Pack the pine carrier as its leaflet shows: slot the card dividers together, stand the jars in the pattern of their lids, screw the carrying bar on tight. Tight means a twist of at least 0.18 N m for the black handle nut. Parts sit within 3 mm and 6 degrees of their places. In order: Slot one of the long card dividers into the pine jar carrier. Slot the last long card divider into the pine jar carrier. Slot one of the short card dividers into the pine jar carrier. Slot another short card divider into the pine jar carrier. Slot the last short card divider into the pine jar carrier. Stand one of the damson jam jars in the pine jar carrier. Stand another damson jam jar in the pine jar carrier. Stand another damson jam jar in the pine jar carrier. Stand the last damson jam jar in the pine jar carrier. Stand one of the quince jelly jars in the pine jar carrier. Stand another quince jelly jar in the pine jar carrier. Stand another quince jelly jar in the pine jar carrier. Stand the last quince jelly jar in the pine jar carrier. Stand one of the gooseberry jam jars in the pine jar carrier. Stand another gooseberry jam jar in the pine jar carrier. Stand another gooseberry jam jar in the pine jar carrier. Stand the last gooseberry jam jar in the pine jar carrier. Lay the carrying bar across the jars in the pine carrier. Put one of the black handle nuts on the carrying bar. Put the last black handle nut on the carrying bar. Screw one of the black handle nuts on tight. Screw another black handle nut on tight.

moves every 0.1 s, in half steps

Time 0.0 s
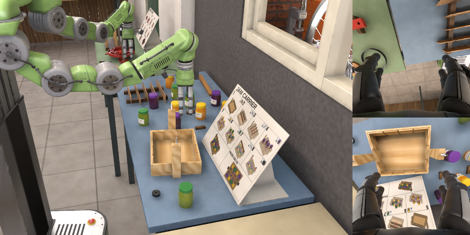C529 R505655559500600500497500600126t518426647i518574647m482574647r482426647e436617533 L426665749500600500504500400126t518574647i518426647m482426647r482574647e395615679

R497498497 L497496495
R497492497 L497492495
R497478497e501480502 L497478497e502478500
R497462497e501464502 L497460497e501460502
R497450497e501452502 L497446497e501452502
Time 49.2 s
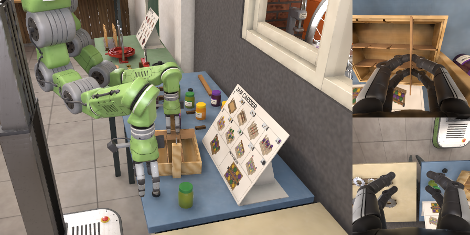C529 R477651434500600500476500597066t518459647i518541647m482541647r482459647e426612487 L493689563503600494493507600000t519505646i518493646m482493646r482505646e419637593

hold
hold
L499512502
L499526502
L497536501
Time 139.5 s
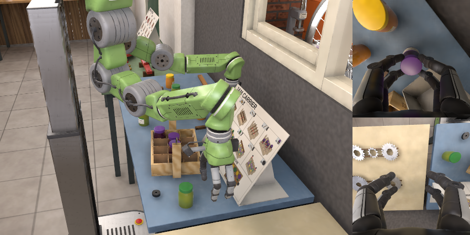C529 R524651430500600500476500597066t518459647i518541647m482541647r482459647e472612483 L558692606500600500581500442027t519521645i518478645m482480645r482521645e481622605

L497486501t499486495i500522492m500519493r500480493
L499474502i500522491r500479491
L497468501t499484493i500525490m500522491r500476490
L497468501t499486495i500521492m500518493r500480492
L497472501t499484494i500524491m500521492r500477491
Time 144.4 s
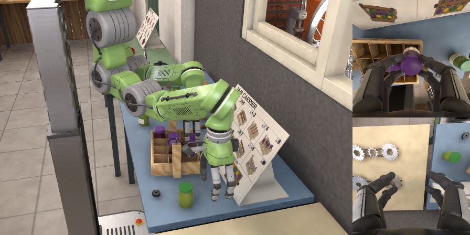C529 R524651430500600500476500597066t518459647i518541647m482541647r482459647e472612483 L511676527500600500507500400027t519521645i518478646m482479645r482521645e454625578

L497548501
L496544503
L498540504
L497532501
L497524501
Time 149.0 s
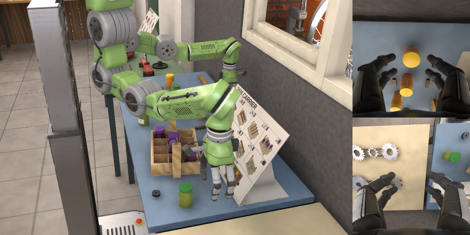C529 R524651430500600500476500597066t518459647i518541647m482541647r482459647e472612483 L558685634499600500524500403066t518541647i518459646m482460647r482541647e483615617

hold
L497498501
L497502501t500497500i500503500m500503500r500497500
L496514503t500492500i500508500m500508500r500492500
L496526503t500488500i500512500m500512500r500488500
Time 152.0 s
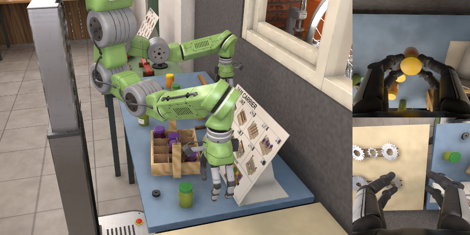C529 R524651430500600500476500597066t518459647i518541647m482541647r482459647e472612483 L551673623501600500522500403027t519521646i518478646m482478646r482521646e476617612

L445472416499506502500
L444474413499504502500
L443480412501504503500t500486495i501519493m501519493r501482494
L443482412499506502500i501519493m501519493
L444484410499506502500m501519493
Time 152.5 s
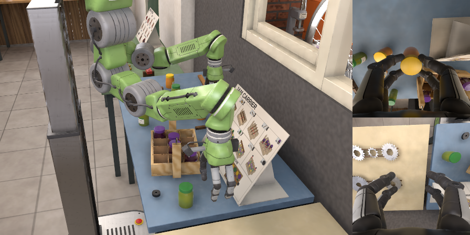C529 R524651430500600500476500597066t518459647i518541647m482541647r482459647e473612483 L536667600501600500518500402027t519521646i518478646m482479646r482521646e461620603

L445484411499506502500i501519493m501519493r501482493
L449486408499506502500
L452486408499504502500
L452486406499504502500
L456488403499506502500
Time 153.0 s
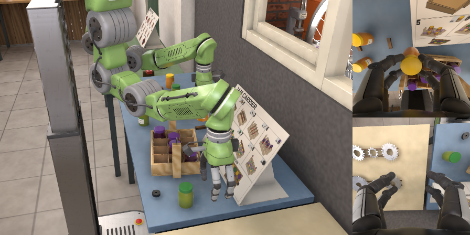C529 R524651430500600500476500597066t518459647i518541647m482541647r482459647e473612483 L523664575501600501513501401027t519521646i518478646m482479646r482521646e452621596

L458492404499506502500
L458492404497506501500
L460494405497506501500
L460496407499506502500i501519493m501519493r501482494
L465502421
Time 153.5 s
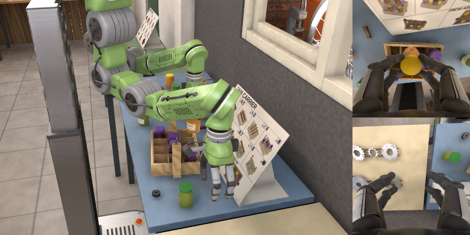C529 R524651430500600500476500597066t518459647i518541647m482541647r482459647e473612483 L513663549500600501508501400027t519521646i518478646m482479646r482521646e450621589

L474510439
L483518463i501519493m501519493r501482493
L489524481i501519493m501518493r501482493
L494516495i501519493m501518493r501483493
Li501519493m501518493r501483494
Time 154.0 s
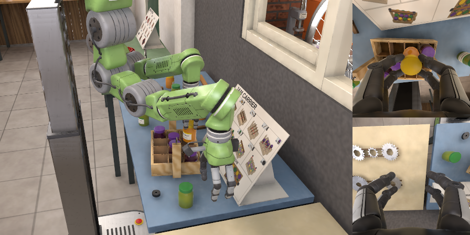C529 R524651430500600500476500597066t518459647i518541647m482541647r482459647e472612483 L510668541500600501508501400027t519521646i518478646m482479646r482521646e450624585

L497498501t499487495i501519493m501519493r501483494
Li501519493m501519493r501482494
L497500501t499486495i501519493m501519493r501482494
L497508501i502519492m502519493r502482493
L497520501498500499500i502520492m502519493r502482493
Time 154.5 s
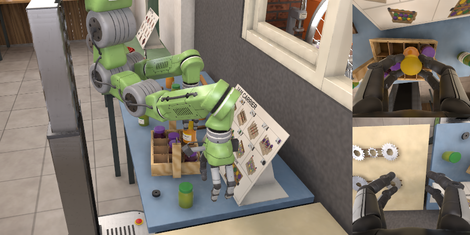C529 R524651430500600500476500597066t518459647i518541647m482541647r482459647e473612483 L510669541500600501508501400027t518522646i518478646m482479646r482521646e450624586

L497536501i502519493m502519493r502482493
L496546503i502519493m502519493r502481493
L496550503i502519493m502519493r502481493
L497548501i502519493m502519493r502481493
L497544501i502519493m502519493r502482493
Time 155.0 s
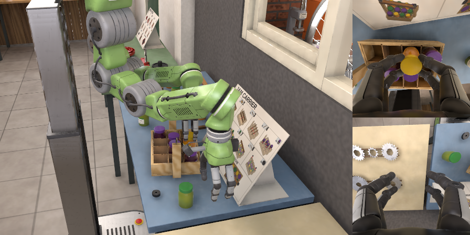C529 R524651430500600500476500597066t518459647i518541647m482541647r482459647e473612483 L510682541499600500508500400027t518522646i518478646m482479646r482521646e448630586

L497540501i502519493m502519493r502482493
L496532503i502519493m502519493r502482493
L498524504i502519493m502519493r502482493
L499516502i502519493m502519493r502481493
L497510501i502519492m502519492r502481493
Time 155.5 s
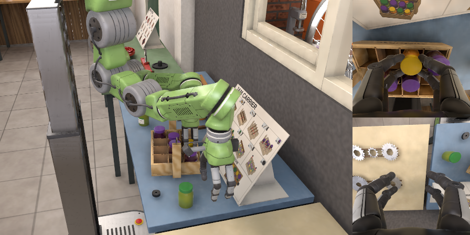C529 R524651430500600500476500597066t518459647i518541647m482541647r482459647e473612483 L510690541500600500508500400027t518522646i518478646m482478646r482521646e448633587

Li502519492m502520492r502482493
Li502519493m502520493r502482493
Li502520493m502520493r502481493
Lt499485494i502521492m502521492r502480492
L497502501t499489497i501516495m501516495r501485495
L497500501t500496499i500506499m501506499r501495499
Lt500501500i500499500m500499500r500501500
Lt500501500r500501500
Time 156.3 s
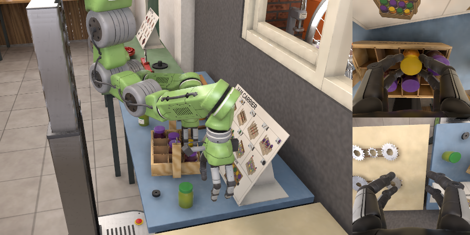C529 R524651430500600500476500597066t518459647i518541647m482541647r482459647e473612483 L510690541500600500508500400031t518523647i518476646m482476646r482523646e448633587

Lt500502500i500499500m500499500r500502500
Lt500502500i500498500m500498500r500502500
L497496501t500506500i500495500m500495500r500506500
L497476501t500511500i500487500m500487500r500513500
L498452504t500515500i500482500m500484500r500517500
L499442511i500488500m500488500r500513500
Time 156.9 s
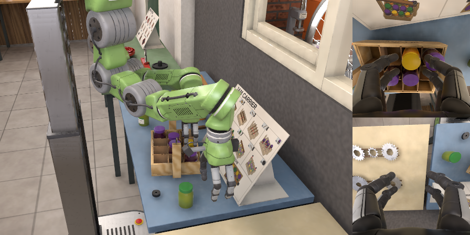C529 R524651430500600500476500597066t518459647i518541647m482541647r482459647e473612483 L510683542500600500508500400059t518537647i518462646m482463646r482537646e448632587

L501446521r500507500
L505458540502498501500
L509474560502494501500
L513484582500490500500
L515490601500486500500
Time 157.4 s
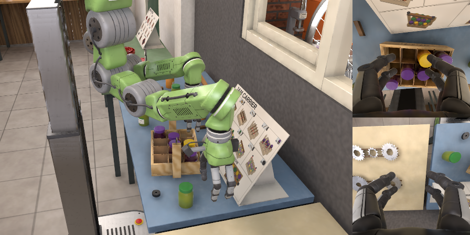C529 R524651430500600500476500597066t518459647i518541647m482541647r482459647e473612483 L513675557500600499513499401066t518541647i518459646m482459646r482541646e446629592

L516496610502486501500
L517500611502488501500
L517502611502488501500
L518504609502486501500
L517506611503486499500
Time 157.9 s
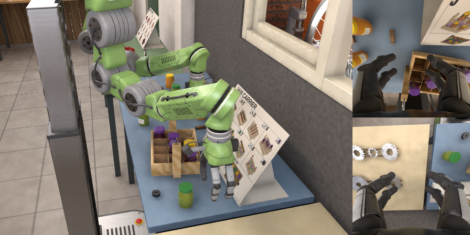C529 R524651430500600500476500597066t518459647i518541647m482541647r482459647e473612483 L518676586499600499525499403066t518541647i518459646m482459646r482541646e444628599

L517504611503488499500
L517504611503488499500
L517506611501486498500
L517510611500486500500
L517514606502486501500
